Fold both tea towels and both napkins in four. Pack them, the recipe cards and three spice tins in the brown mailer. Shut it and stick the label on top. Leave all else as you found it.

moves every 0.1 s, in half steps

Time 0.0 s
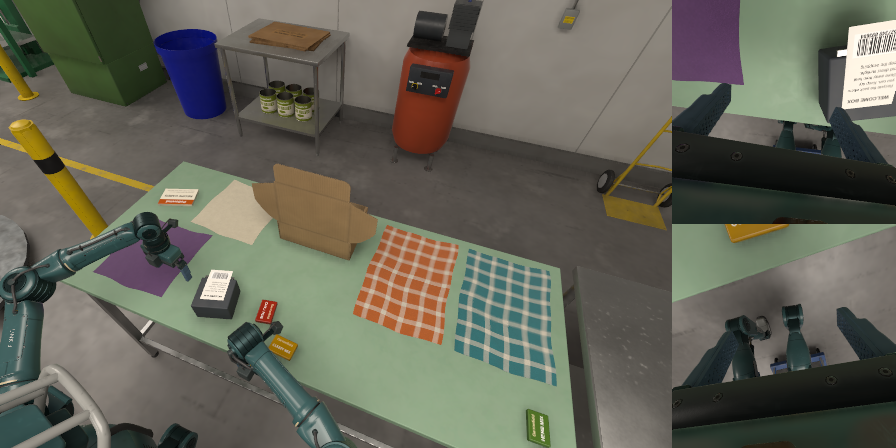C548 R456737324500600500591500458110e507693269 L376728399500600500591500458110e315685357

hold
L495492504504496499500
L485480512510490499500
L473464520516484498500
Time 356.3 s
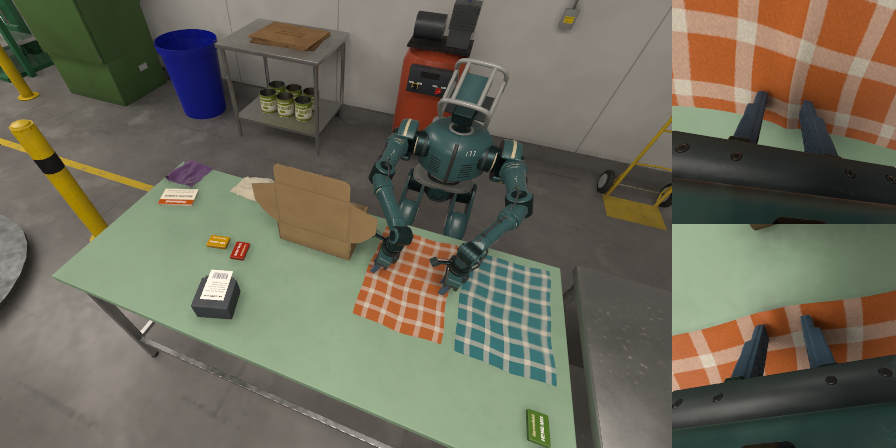C548 R543762430470595512536499593037e550705498 L604761406487599504536500593037e665701455

R498510501501500502493 L501510502502500499494
hold
hold
L500512500
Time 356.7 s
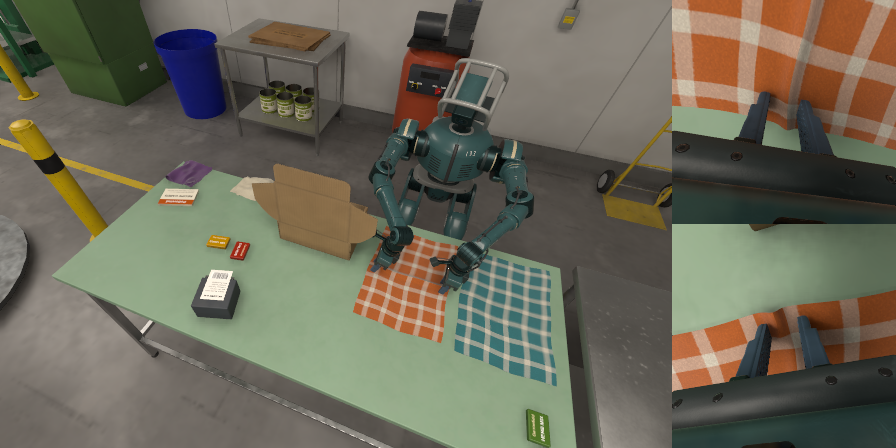C548 R543762430470594512536500593031e550705498 L604761406487599504536500593032e666701455

R499508498502500499494 L500512500502500499493
hold
R497510499 L503510501
hold
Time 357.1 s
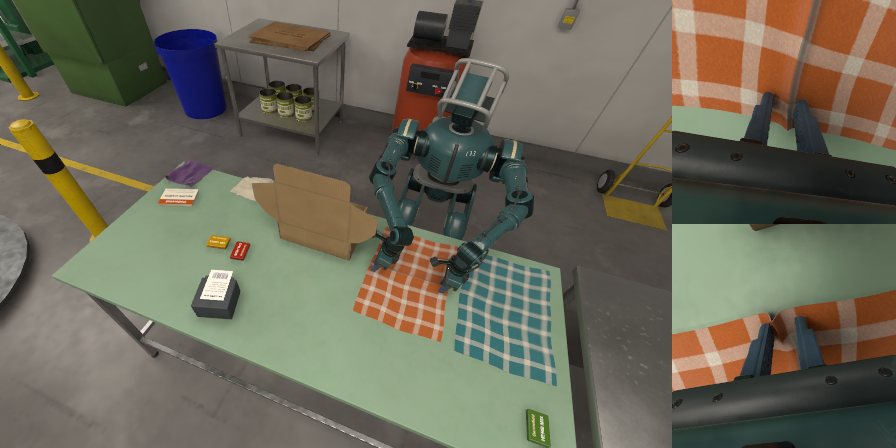C548 R543762430470594513536499593025e551705497 L604761406487599505536500593025e666701455

R498510501500500500494 L500510500502500499494
hold
hold
R499508498 L502512499
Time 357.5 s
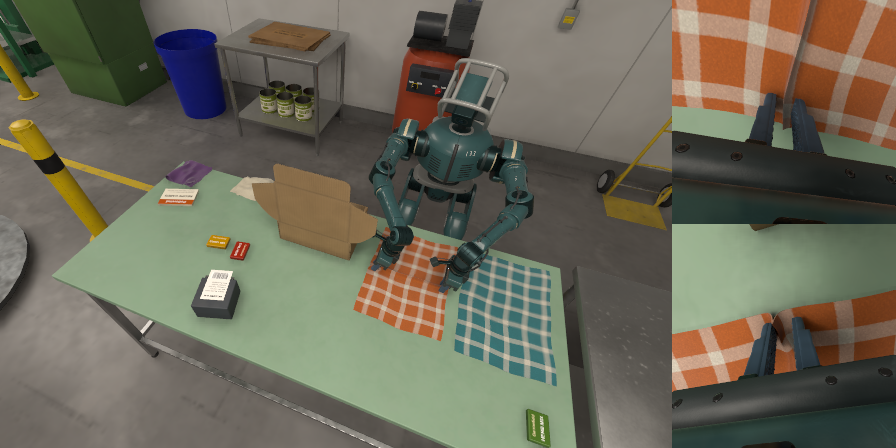C548 R543762430470594512536499593019e550705498 L604761406487599505536500593019e666701455

R499508498500500500493 L502512499502500499494
R498510501
hold
hold
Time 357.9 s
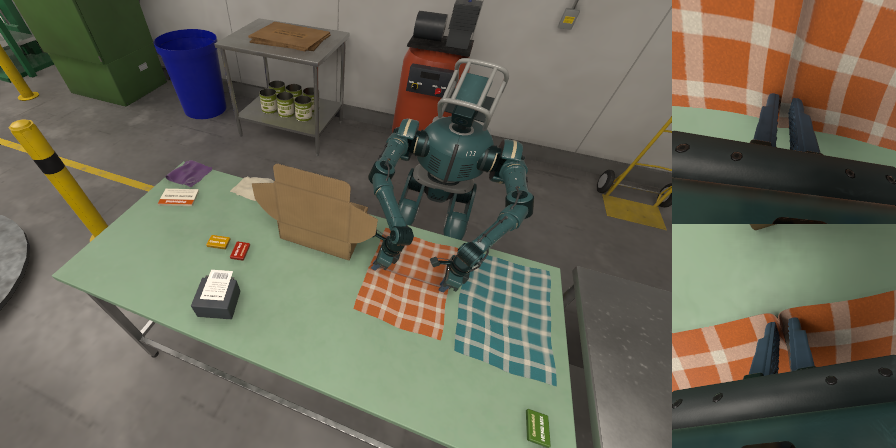C548 R544762430470595512536500593013e550705498 L604761406486599505536500593013e666701455

R497508499502500499494 L503510501501500497493
R497510499502500499494 L503510501501500497493
hold
L499512498
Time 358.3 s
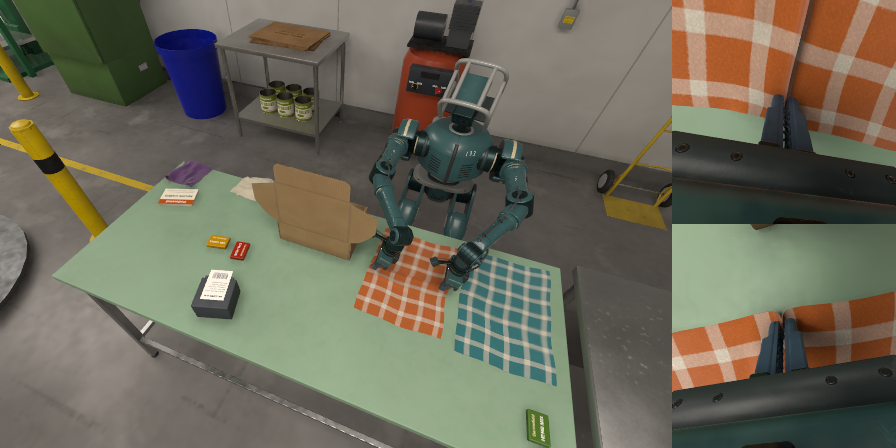C548 R543762430470595512536499593005e550705498 L604761407487599505536500593004e666701455

hold
L501510497
hold
L501510497500500500500
hold
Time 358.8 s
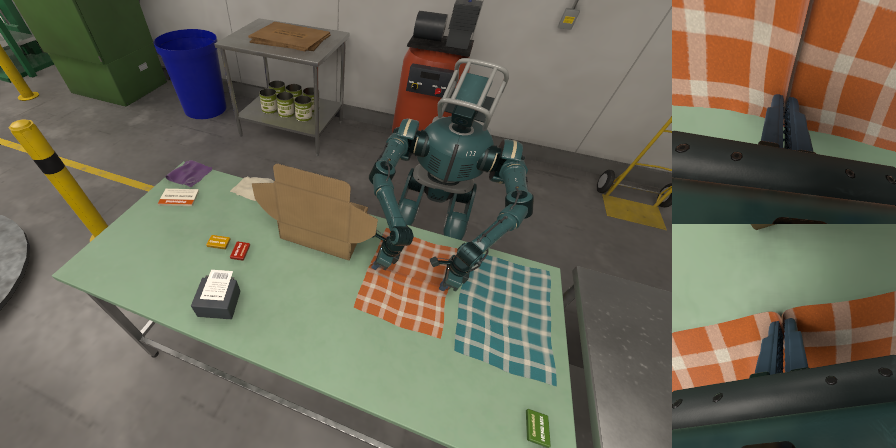C548 R543762430470595512536499593005e550705498 L604761407487599505536500593004e665701455

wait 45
R498506501 L501508497
R498504501 L501506497
R498500501 L501502497
R498496501 L500498500
R498492501500500500495 L500492500500500500495
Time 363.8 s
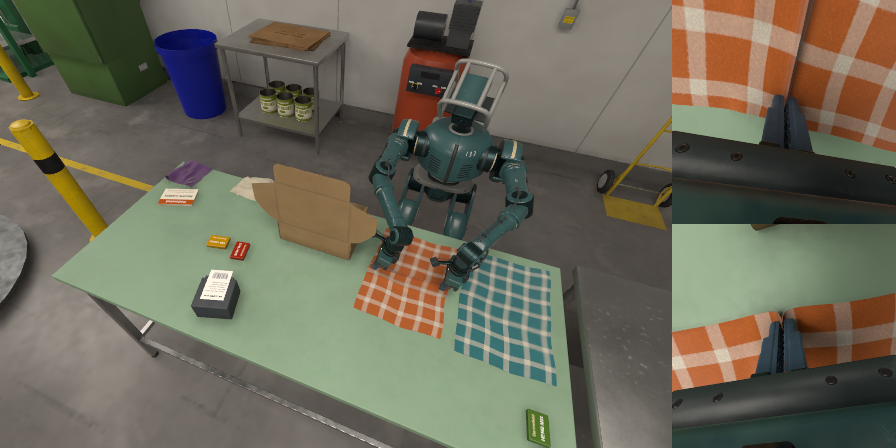C548 R543762430470595513536499593004e550704498 L604761406487599505536499593003e666701455

R500488500 L500490500
L501492497
hold
L500500500
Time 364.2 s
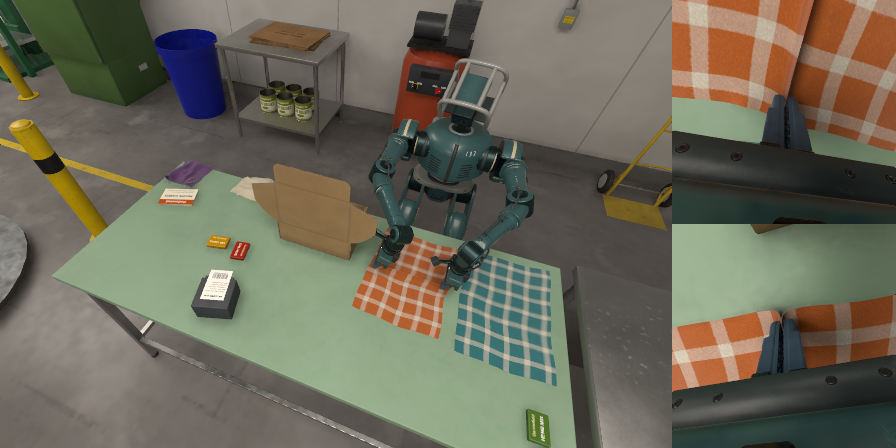C548 R543760430470595512536499593003e550704498 L604760406487599505536500593003e666701455

R498500501
hold
hold
hold
R506484498496500501500 L506484498496500501500
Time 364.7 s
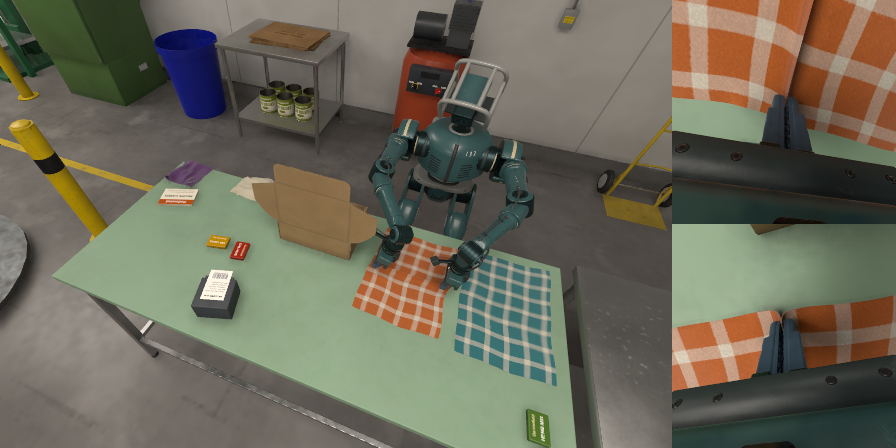C548 R543760430470595512536499593003e550704498 L604760406487599505536500593003e666701455

R509466497492500503500 L509466497492500503500
R516442497489500506500 L516442497489500504500
R518432496487500507500 L518432496489500504500
R517426494487500505500 L518424496487500505500e540450505
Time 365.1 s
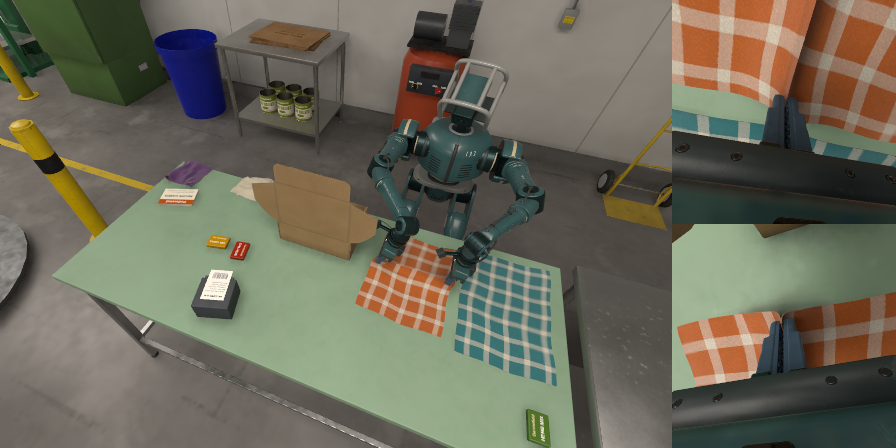C548 R546750429467594506536507593003e548697500 L607749406485599498536507593003e673694454

R513424495487500505500 L514424497487500505500e535450509
R510424499485500505500 L509424497485500505500e531454510
R506422500485500505500 L506424498487500505500e523462511
R504422499487500505500 L504424499487500505500e519462512
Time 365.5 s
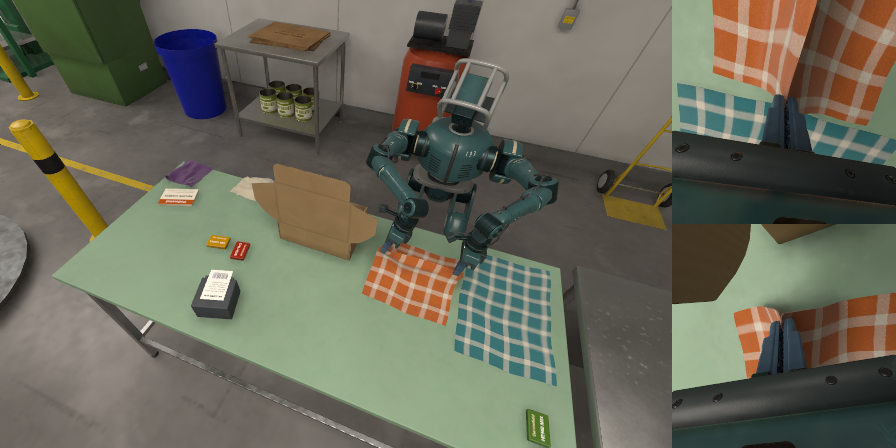C548 R548734428464593496535518592003e546689503 L609733405481598489535518592003e679684456

R502422499487500507500 L502424499487500505500e515462514
R502424499487500507500 L502422499487500507500e512462515
R501424502487500507500 L502422499487500507500
R500428500489500504500 L502428499489500504500
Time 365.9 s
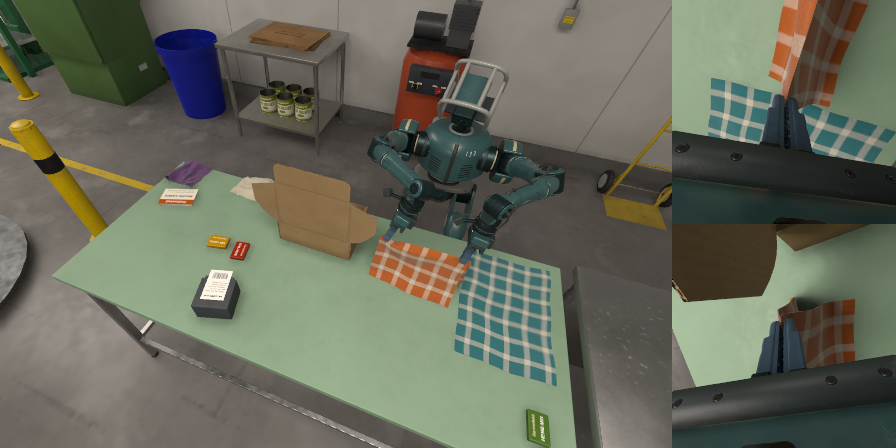C548 R549718428460591487534528590003e547681506 L609717405477595480534527590003e682677459

R502434499489500504500 L500436500489500504500
R500448500492500503500 L499450498491500503500
R500464500495500504500 L499462498494500502500
R500482500 L499480498
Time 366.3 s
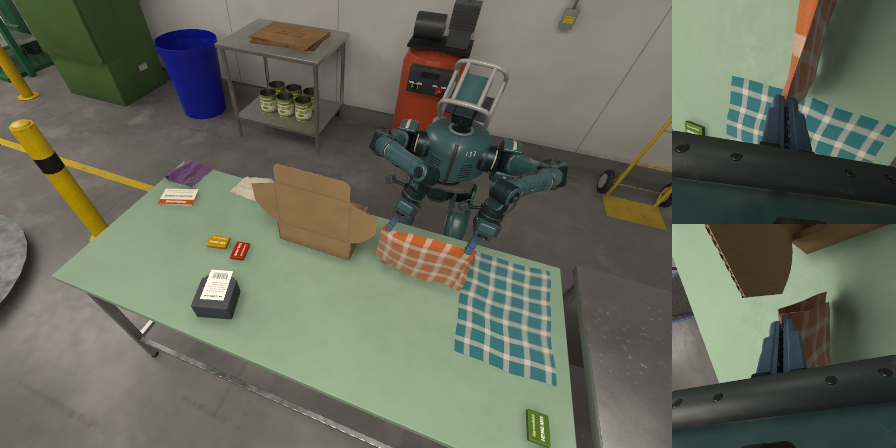C548 R549707428458589482534534588003e549676508 L609706405475593474533534588003e682673461

R499494498498500501500 L500494500498500501500
hold
hold
hold
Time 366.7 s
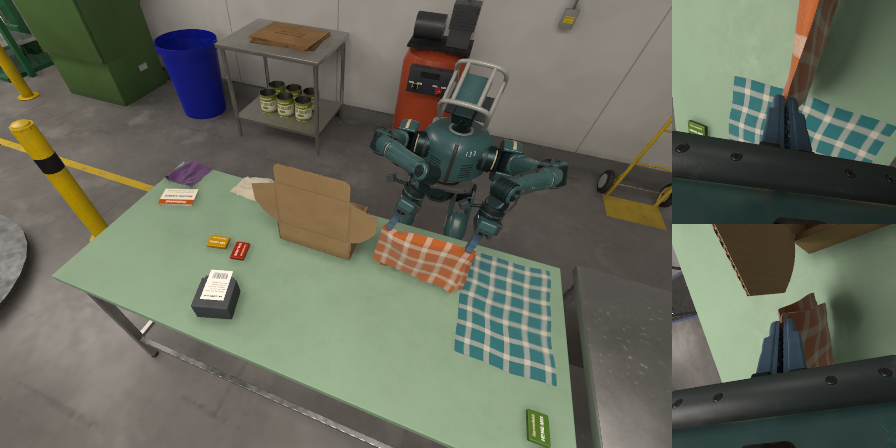C548 R549706428458589481534534588003e549676508 L609705405475593473533534588003e683672462

hold
hold
hold
hold
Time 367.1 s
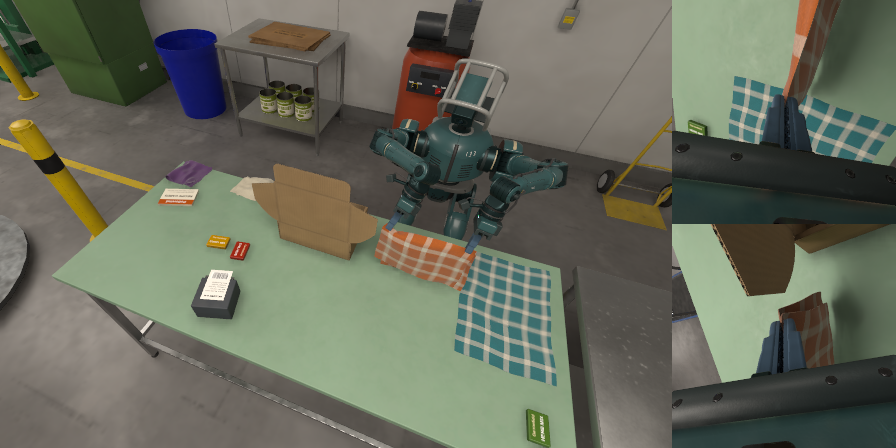C548 R549706428458589481534534588003e549676508 L609705405475593473533534588003e683672462

hold
hold
R500516500 L500516500
R501534504 L501530502e509504497
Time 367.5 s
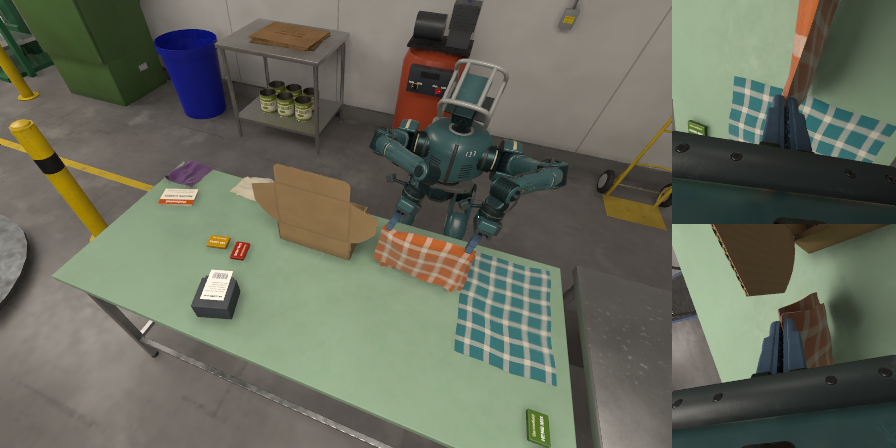C548 R549707428458589481534534588003e548676508 L609706405475593473533534588003e683673461

R503538514 L504534511e520502497
R508530529 L509526526e532496499
R513524550 L517522549e546492503
R518522564 L520520563e551488507
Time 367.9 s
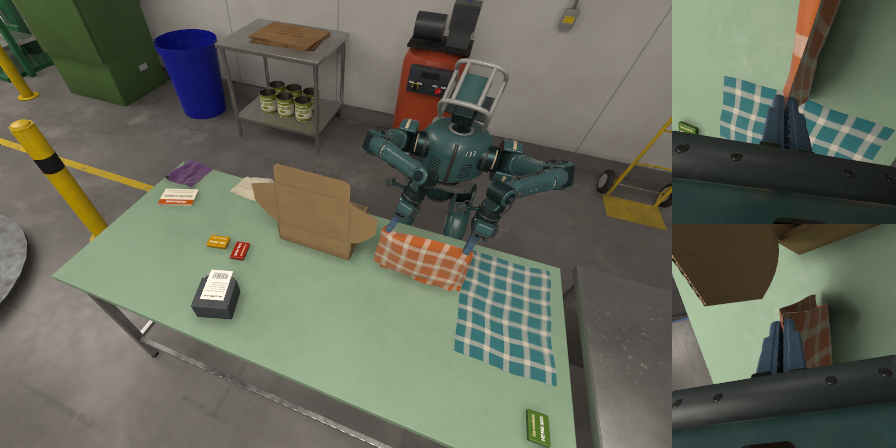C548 R550714433458589481533535588003e541677511 L611712410475593473533535588003e689672461

R517526566 L519524565e548492509
R514530559 L516530558e538496506
R512540553 L516540552e533500503
R512544551 L515544550
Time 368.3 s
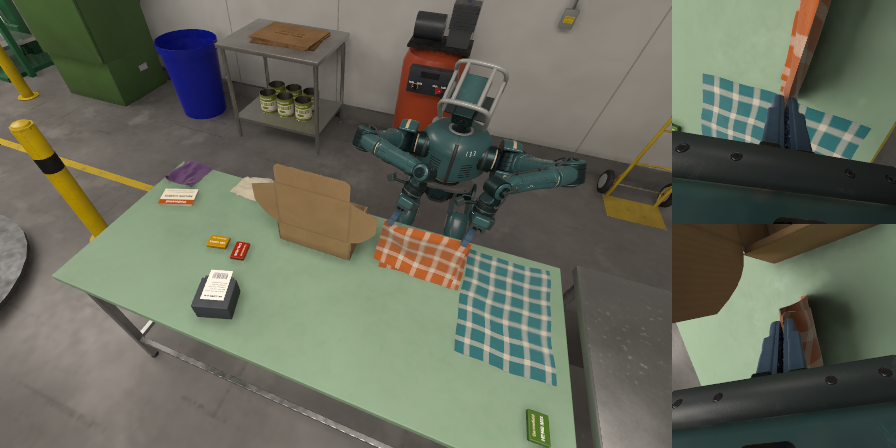C548 R554720446458589480533535587003e532678518 L614719423475593473533535588003e699671463

R512548551 L515546550
R511548549 L515548548
R512548547 L514546546
R512548547 L514546546
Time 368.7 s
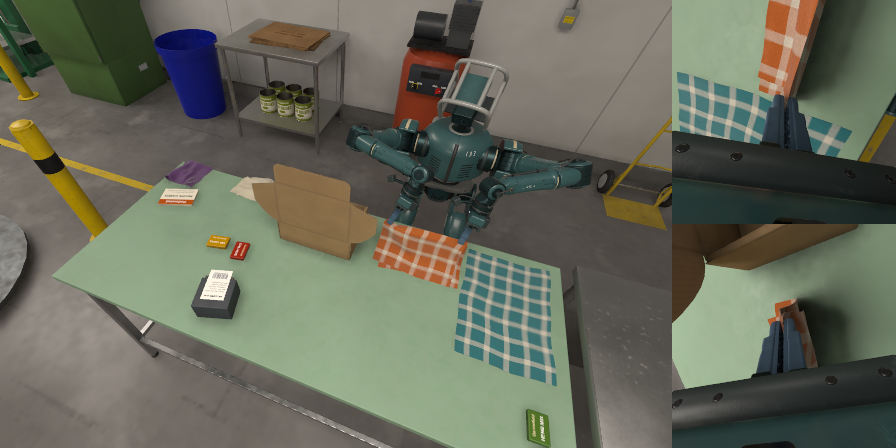C548 R556729456458589480533535588003e527681522 L617728433475593473533535588003e704673463

R511548545 L516546545497500499500e517500505
R511548545499502503500 L515548543e515498505
R511548545 L515546543498500501500
R511550543 L515548542498500501500
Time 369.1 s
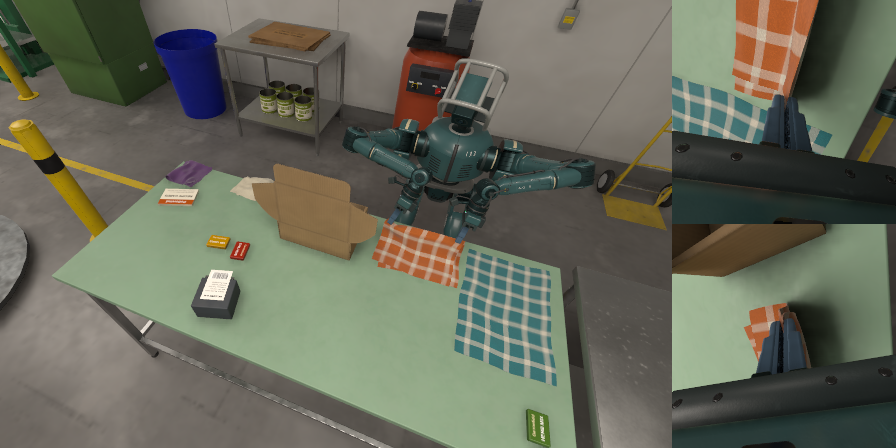C548 R559739465457588479533536587003e523684524 L620738442474592472533536587003e707673464

R511550543498500501500 L515550542498500501500
R511550543 L515548542498500501500
R511550543497500503500 L515548542496500501500
R510548541497500503500 L515548542494500502500e495502498
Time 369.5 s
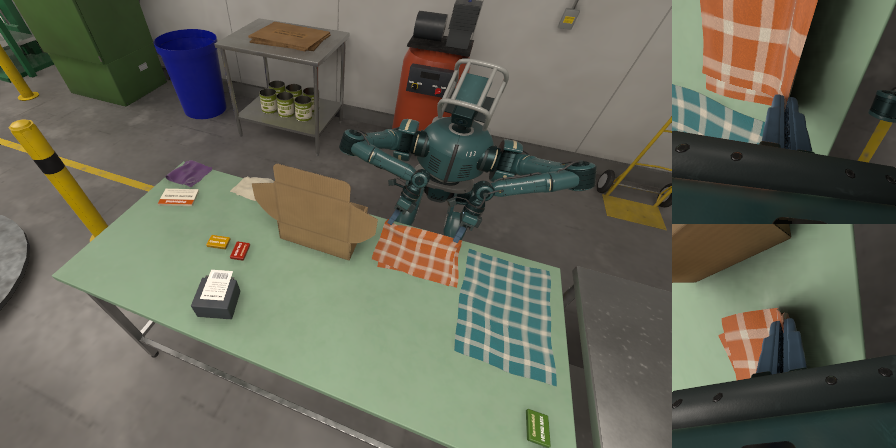C548 R562749474457587478533538586003e521688525 L622748451473592470533538586003e708675463

R507546538495500504500 L511546538494500502500
R506542534494502502500e497510499 L510540535494500500500
R505534526 L509532525
R504522518499500503500 L508522516498500501500
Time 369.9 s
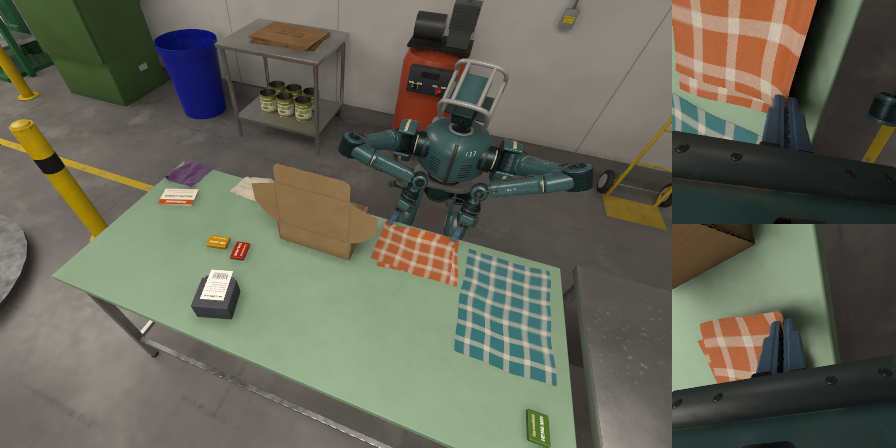C548 R563758481456586474533542585003e520691524 L624757458472590467533541585003e706676462

R501512510 L505512509498500501500
hold
hold
hold
R497500499
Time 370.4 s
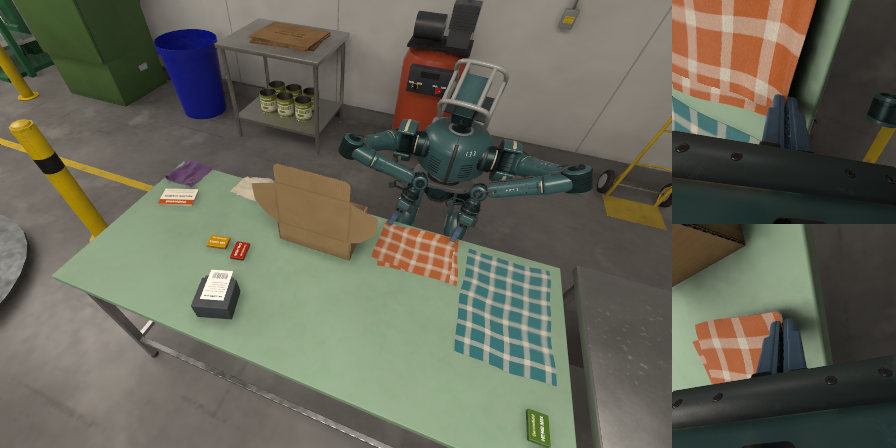C548 R564759483456586474532542585003e521692524 L625758460471590466533542585003e706677461

R497500499500500500519 L499500496499498498520
hold
L499498498500500500500
hold
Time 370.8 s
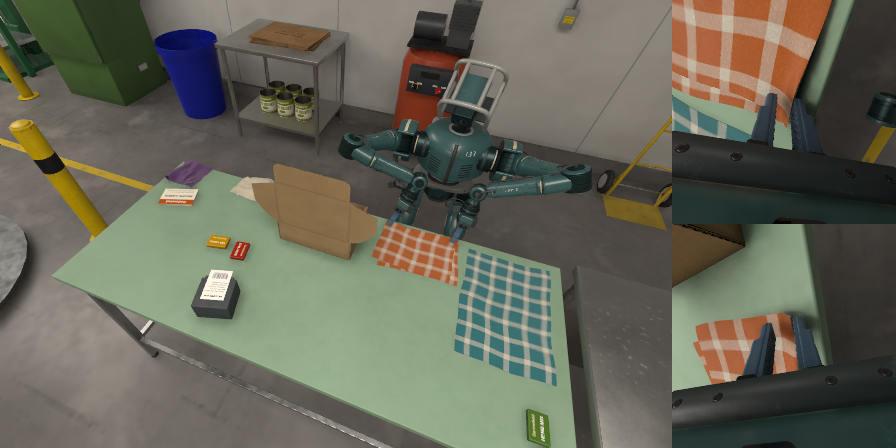C548 R564759483456586474532542585022e520692524 L625758459472590466532542585022e706677461

hold
hold
hold
hold
R505484513506500498522 L505486513505500496522
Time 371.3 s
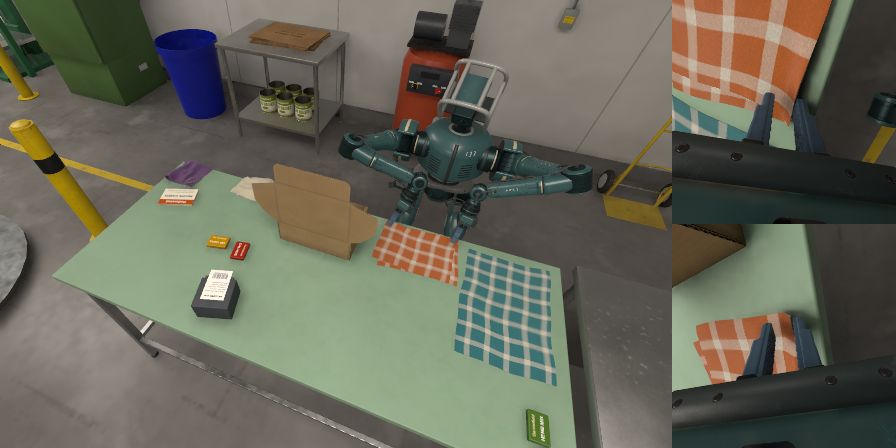C548 R564759483456586475532542585022e520692524 L625758460472590467533542585023e706677461

R509466526513500495500 L508470523513498493500
R509442525521500493500 L507446521520498491500
R507430513526496491500 L504432511524496489500
R504438501522484490500 L499438504521486495500e508476516
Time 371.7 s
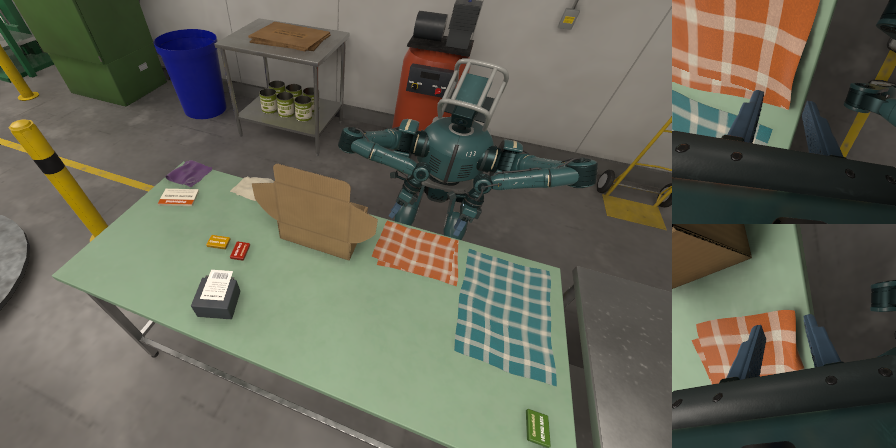C548 R565747486461591487532527591044e520687527 L626746463478595479532527591045e709673464

R502458495514474491500 L497458503513474500500
R503472490510468492500 L496472499507468502500
R505474485510466492500 L496476499508466504500
R505474479510466492500 L493476498508468504500
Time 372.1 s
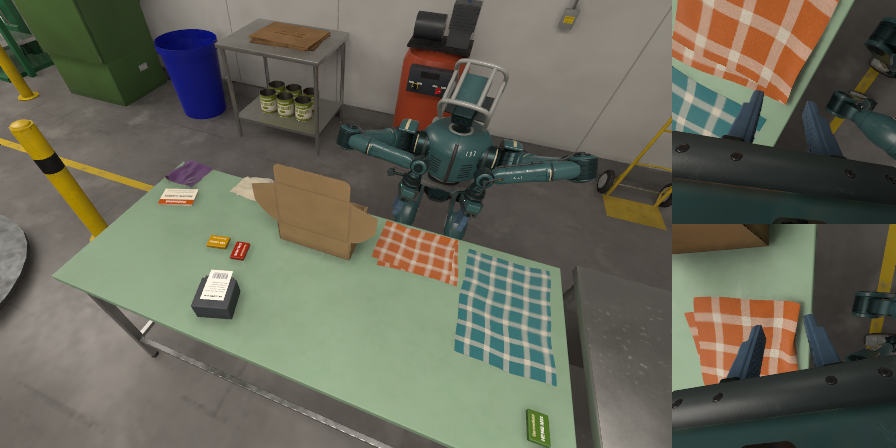C548 R566741484470594486511518598044e518686530 L625740463481596481510521597045e708669467

R504476475510466492500 L490478501507468502500
R505480473508466493500 L488480502505468502500
R506482468508466493500 L488482502505466502500e482480510
R508482463508468493500 L485482501508466504500e481480511
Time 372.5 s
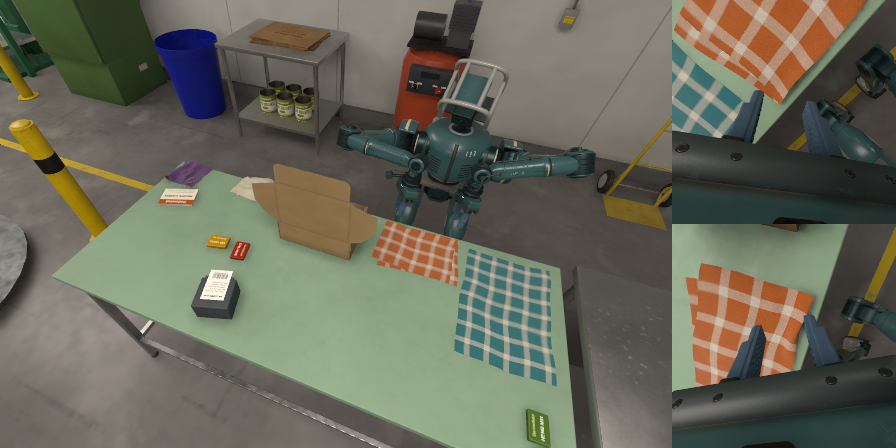C548 R567736478478597486488511599044e518686530 L622736464484597481487517598045e705666468

R507482459510468492500 L484486502508468504500
R508484457510466492500e512500481 L482486502507468502500
R507486453508466493500e514498480 L480488505507468502500
R507488449508466493500 L478490504505468502500
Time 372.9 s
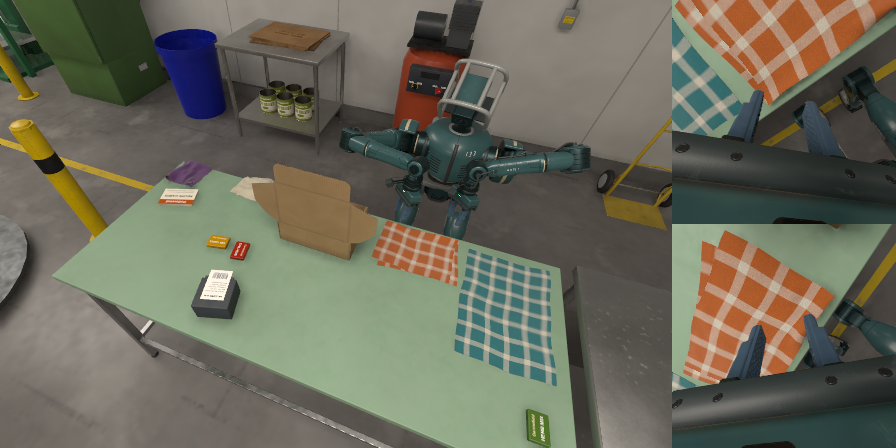C548 R568733469486598489465506594044e521686527 L618733464486597483464511593045e700662470

R508490444508466493500 L476492504506468504500
R508490440508466493500 L474492505508468504500
R508492438508466493500 L472492506508468504500
R508494433508466493500 L472494506507468502500
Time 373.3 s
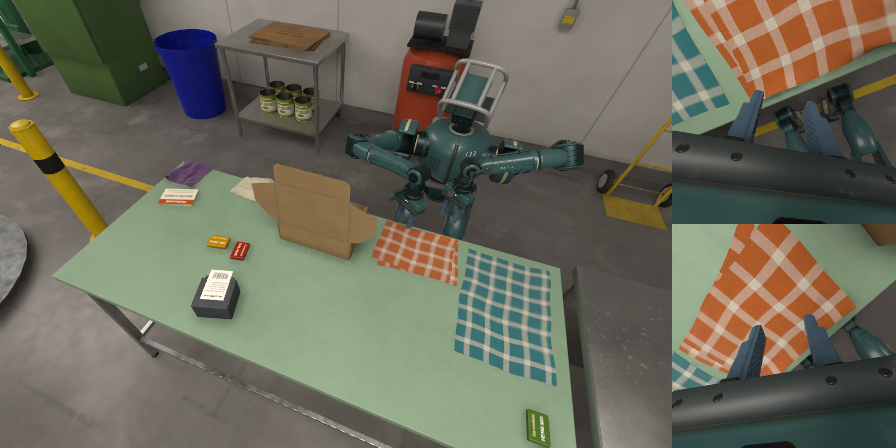C548 R570732456493600494444502583044e526688519 L613731465488598485443506582045e694661470

R510494431508468493500 L470496506505468502500
R510496431506470494500 L470498506505470502500e467488509
R508496438507472495500 L474500505505474502500e469490509
R505498449505478496500 L478500504505480502500e477494506
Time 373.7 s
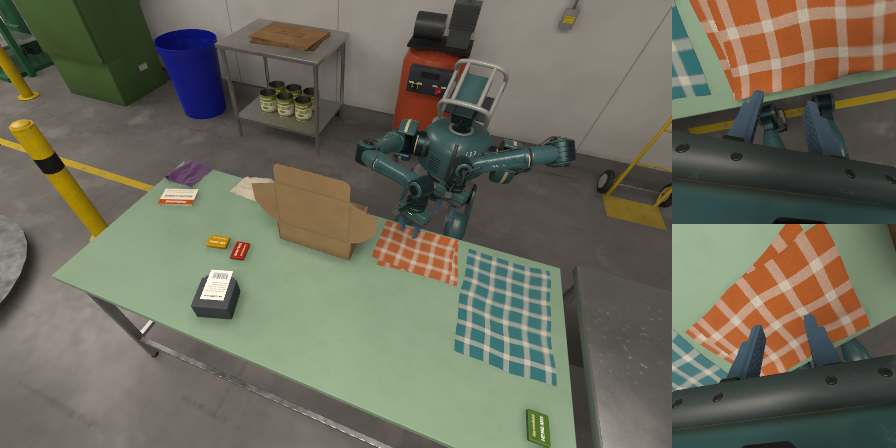C548 R572731443499600499428500569044e535689510 L607731467489598486428502569045e686658472

R506498462503484497500 L484500503503486503500
R503500478 L492500501501492502500
hold
L500500500
hold
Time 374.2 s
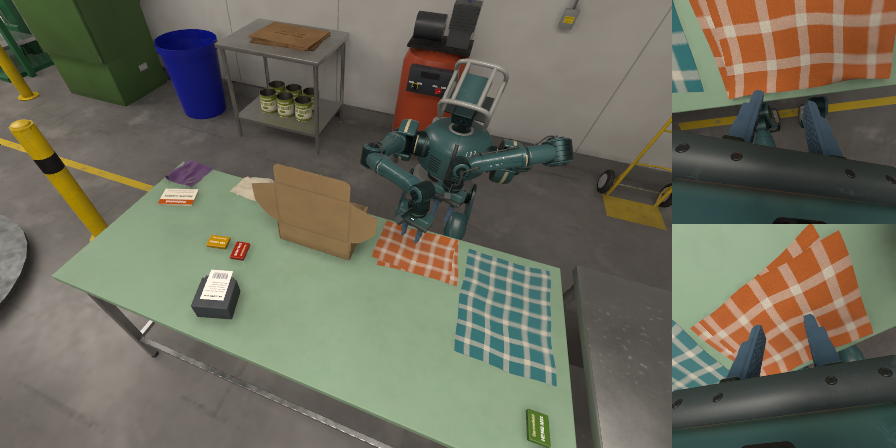C548 R573731439500600500425500566044e540690506 L606731467489598486424501565045e684658472

R500500500500498500504 L498500501500498500503
R506504492500492500500 L491504503500492500500
R512508481502484499500 L481512507500486500500
R520520472502476499500 L474524509498478501500
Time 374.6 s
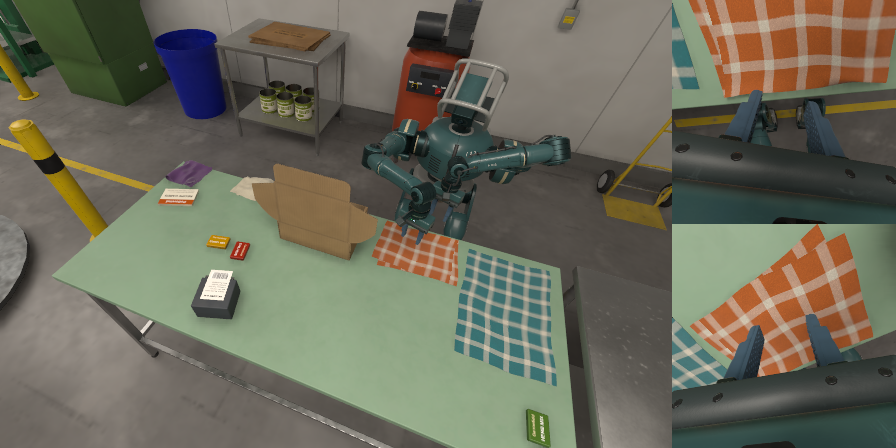C548 R574732438500600501421500561048e542690505 L604732467490598486421501561048e682658473

R522530467504472499500 L469534509496470501500
R520540467504468499500 L469542509497468503500
R517546471503468497500 L473546507499468503500
R513554476501470497500 L479550505498470501500e450502513
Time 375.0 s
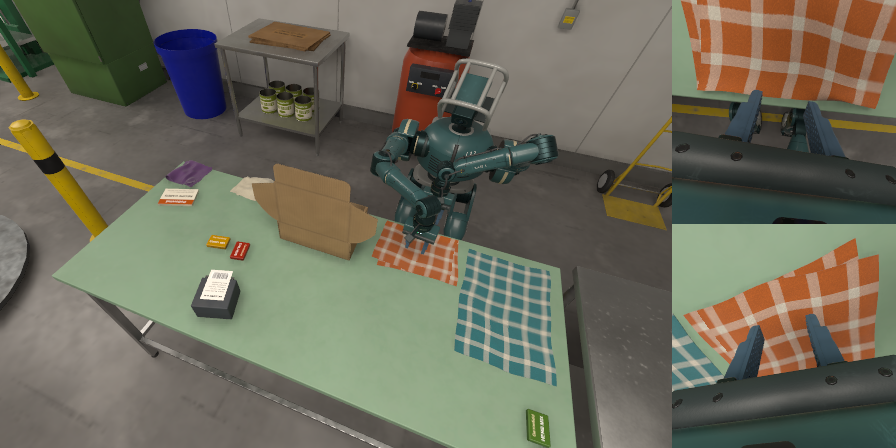C548 R578739431501600504410500543048e551695499 L598740469492598482409501543048e671658475

R510560481502474499500 L480554505496472501500e450504513
R508570487500484500500 L484560503e457512505
R509576488500494500500 L490564501501494502500e465522496
R504566492 L494554500e473520495
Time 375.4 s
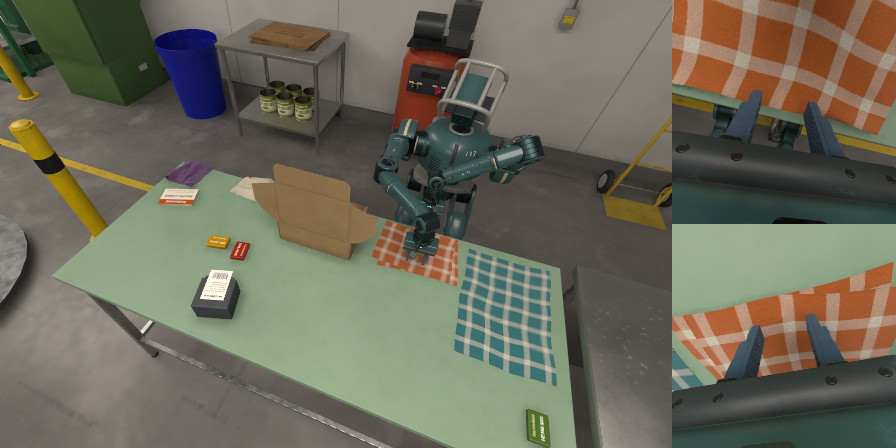C548 R580754428501600505405500531048e554702497 L594752470494598480405501530048e662660476

R502548495 L497538499
R499524498 L498520501
L500508500
R500500500
